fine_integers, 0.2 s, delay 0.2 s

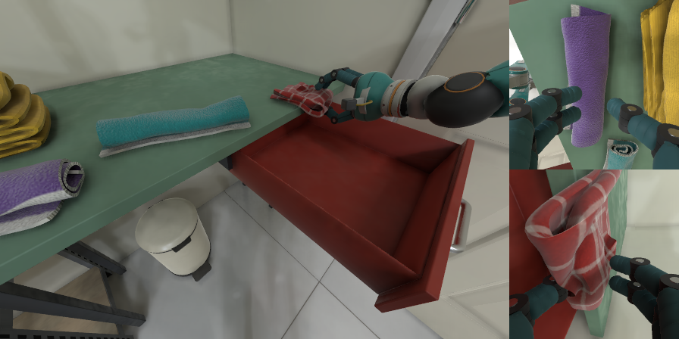R 539 -320 867, 93 21 -30, 29 7 95, 30, tips 0 -24 146, 12 23 147, -12 23 147. L 374 297 998, 10 2 -100, 98 15 10, 25, tips 0 22 145, 12 -20 146, -12 -20 147. Base. Head -18 45. Camera 185 -25 1040, 67 -22 -71, -31 -95 0
53915,-32043,86727,12920,16180,11869,3016,0,-2422,14566,1151,2340,14663,-1152,2268,14691,37414,29668,99795,19996,23376,1163,2459,0,2159,14542,1152,-1988,14618,-1152,-2032,14653,0,0,0,-3155,7849

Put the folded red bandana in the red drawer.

53447,-32312,86767,12921,16177,11872,1434,0,-1617,14566,1152,1547,14663,-1152,1313,14694,37419,29673,99790,19995,23378,1162,2432,0,2107,14535,1151,-2000,14613,-1152,-2089,14648,6,3,5,-3153,7846
